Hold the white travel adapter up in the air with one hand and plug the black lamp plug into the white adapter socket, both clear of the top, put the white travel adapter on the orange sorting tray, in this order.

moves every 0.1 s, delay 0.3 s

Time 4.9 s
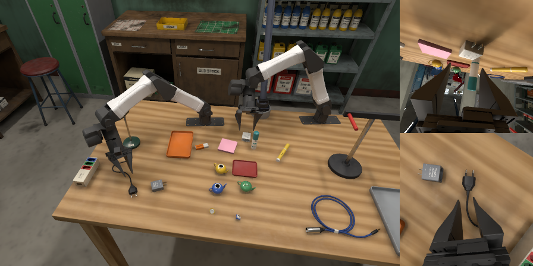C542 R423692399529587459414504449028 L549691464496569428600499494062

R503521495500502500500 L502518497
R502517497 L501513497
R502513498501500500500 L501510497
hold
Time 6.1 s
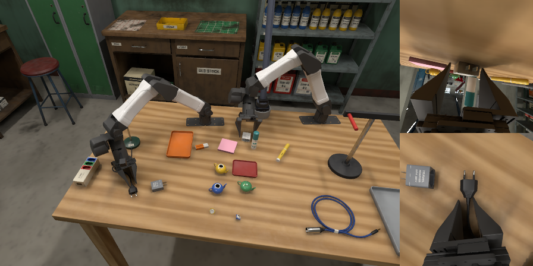C542 R425703396526587458412503453016 L550702463496568427600498493062

L500501497
R500505497500500501487 L500501497500500499460
L500502497500500499460
L500501498500500500460
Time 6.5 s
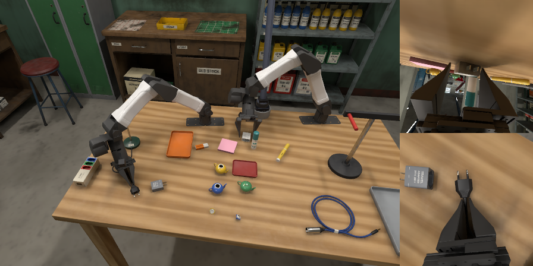C542 R425703394526587458412503452013 L550702463496568427600498493062

L499501499500500500490
L500501500500500500490
L500501499500500500490
hold
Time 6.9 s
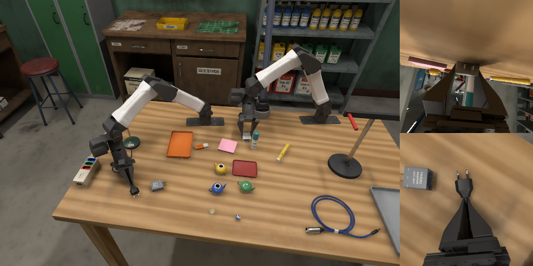C542 R425703394525587457412502452007 L550702463496568427600498493040

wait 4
R501503499 L500499500
R500500500 L500496500
R500494500 L499490499
R501486501501499500500 L495483499500501500500
R501478503499497501500 L487477497499505500500
R504473505496494503500 L479474495499509500500
R507471508493490505500 L471474492498513499500
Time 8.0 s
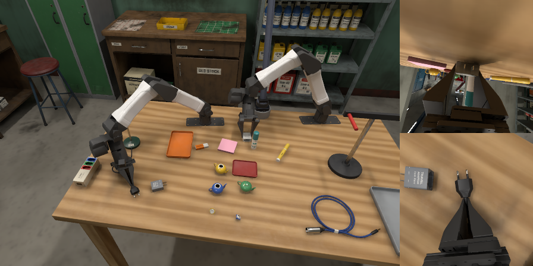C542 R425703394526587458412503452007 L550701463496568427600497492040

R510472511490487506500 L465477490497516498500
R513477514489485506500 L465484486495517496500
R516482516489484506500 L468490484493518495500
R517485516489483506500 L471493483492518494500
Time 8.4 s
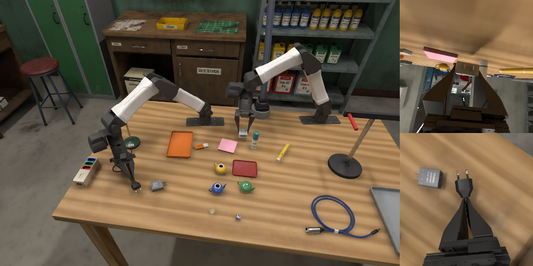C542 R427696396527586457416500446007 L543693462490567427598495482040

R519487516489482506500 L472494484491518493500
R519488516489482506500 L473494484490517494500
R520488517488482506500 L474494484490517494500
R520489517488483507500 L475494483490517494500
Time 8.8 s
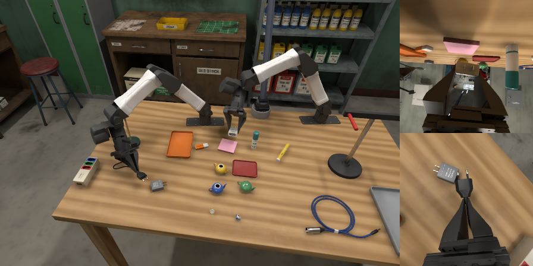C542 R432689402530582452429485431007 L532688457477563426591487461040

R521490518488483507500 L475495483490517494500
R521491517489483507500 L476496483490517494500
R521491517488483506500 L476496483489517494500
R521491518488483506500 L476496484489517494500
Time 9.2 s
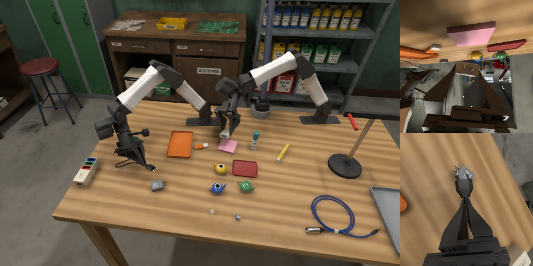C542 R439686408535578448448470420007 L522686451465556425578473444040

R521492519488483506500 L476496484489517494500
R521493518488483507500 L475496484490517494500
R521493518488483507500 L476497483490517494500
R520493519488483507500 L476497484489517494500
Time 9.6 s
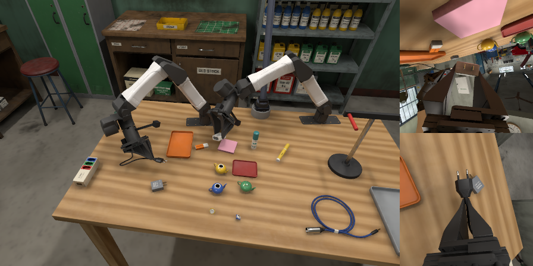C542 R447684415540574445470454416007 L514685445453550427562459433040

R520493521487484506500 L476498484489517494500
R520494520488485505500 L475499484489517494500
R521495519490487504500 L475501484489516495500
R520497514493491503500 L476502485490515496500
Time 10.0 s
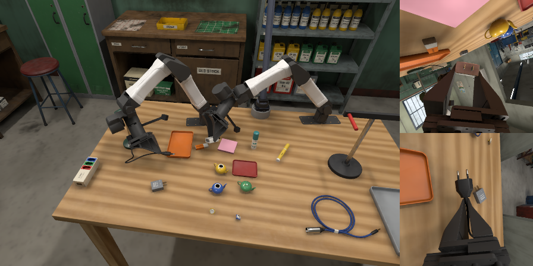C542 R454683421546570445493441420007 L506684440442545432541445428040

R518498511495494502500 L476502487492513497500
R514498507 L477501490494510498500
R509498503498499500500 L479500493496506499500
R506498500 L485500496497503499500
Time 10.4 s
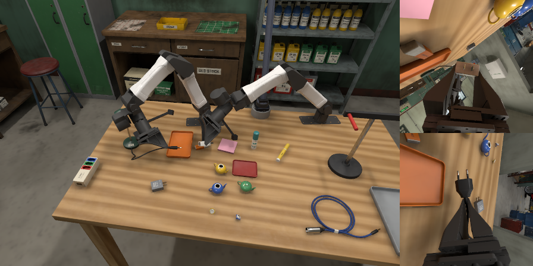C542 R462682428551566445511431428007 L497685434432542440521433429040

L490499497
hold
L498500496
hold
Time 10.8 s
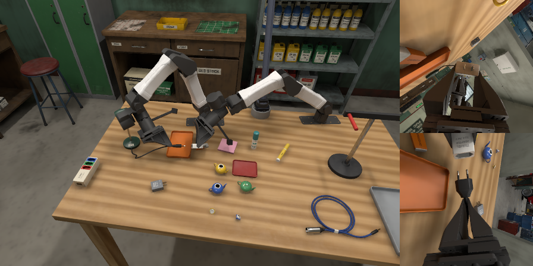C542 R465682430552565445513430430007 L489685433427540445513428431040

hold
R504496499
R506496498498500499500
R509496497497501497500
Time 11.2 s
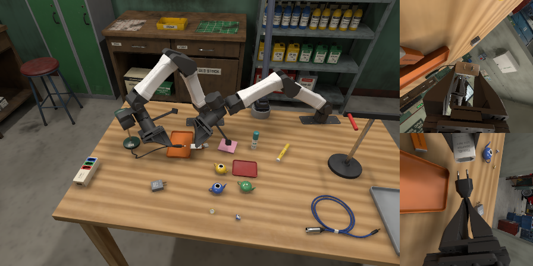C542 R465682430552565445513430429007 L488685432427540444513428432040

R511496496
R512496497498501497500
R511496497
R510497499498500498500
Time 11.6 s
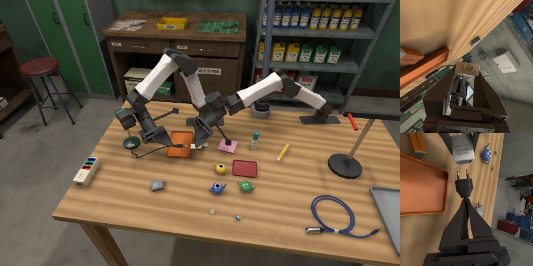C542 R467682430552564444512429430007 L488685432427540444513428432040

R509497499
R508497500
R506497499
hold
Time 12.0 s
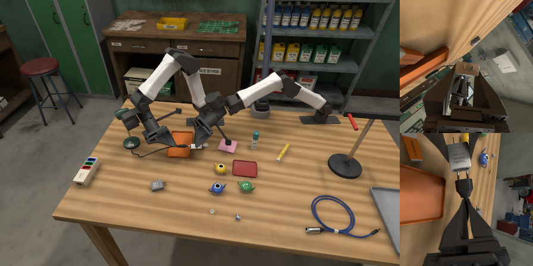C542 R470682429553562443510428431007 L488685432427540444513428432040

R503497499
hold
hold
R502499500499500498500
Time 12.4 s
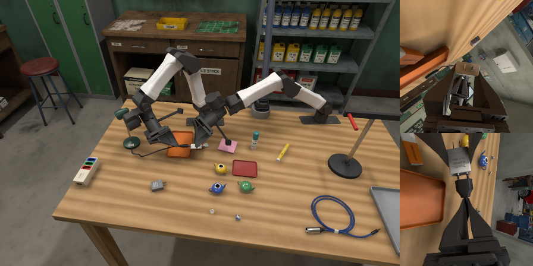C542 R472682429553562443510428432007 L488685432427540444513428432040

R501501501
R502503501499500497500
R502503501498500496500
R502503501498500496500
R502502500498500497500
hold
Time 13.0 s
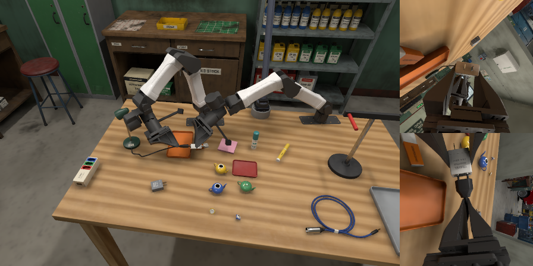C542 R472682429554561442509427432007 L488685432427540444513428432040

R502499499498500499500
hold
R500499500499500499500
hold
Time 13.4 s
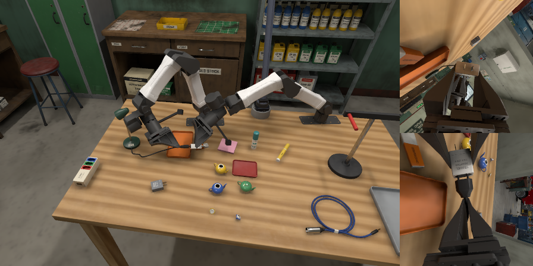C542 R472683430556559441508426433007 L488685432427540444513428432040

R501498499
hold
R500496499499500500500
R500494499499499501500
R501493499
R503494499500499501500
R506495500 L498499500500501501500
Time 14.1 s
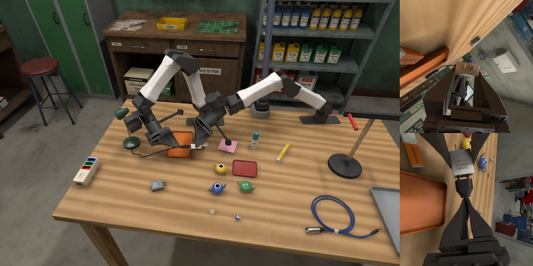C542 R473683429556558441508426434007 L488685432427540444513428432040

R508497500500499499500 L496497500
R510498501 L495496500500501502500
R511497502501500496500 L495494499500501503500
L495493499499502504500
